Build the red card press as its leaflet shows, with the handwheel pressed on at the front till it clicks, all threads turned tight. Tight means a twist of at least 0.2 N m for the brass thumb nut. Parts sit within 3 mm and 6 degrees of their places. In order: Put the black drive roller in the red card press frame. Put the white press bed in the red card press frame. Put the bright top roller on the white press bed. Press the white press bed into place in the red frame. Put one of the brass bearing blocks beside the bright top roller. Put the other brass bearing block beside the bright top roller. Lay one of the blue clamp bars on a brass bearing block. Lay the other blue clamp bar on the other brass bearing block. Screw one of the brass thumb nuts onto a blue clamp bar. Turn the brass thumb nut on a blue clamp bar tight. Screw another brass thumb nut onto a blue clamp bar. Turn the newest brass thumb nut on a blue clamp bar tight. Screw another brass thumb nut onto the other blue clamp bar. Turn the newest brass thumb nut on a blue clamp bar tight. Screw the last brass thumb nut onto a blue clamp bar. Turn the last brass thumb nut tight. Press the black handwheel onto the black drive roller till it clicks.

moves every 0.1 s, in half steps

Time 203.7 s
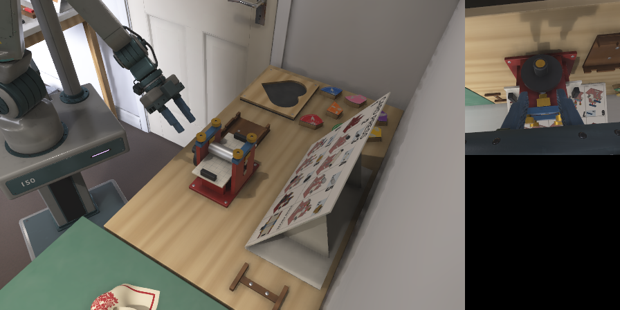C546 R477651428560571464552499585040e398539427

R493440504
R497464503
hold
hold
hold
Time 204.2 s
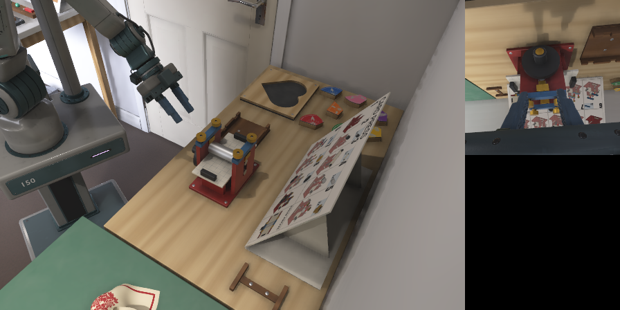C546 R477645428560571464552499585040e388536430

hold
hold
hold
hold
hold
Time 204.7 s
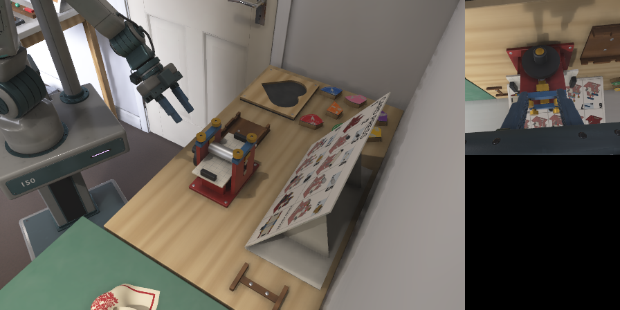C546 R477645428560571464552499585040e388536430

hold
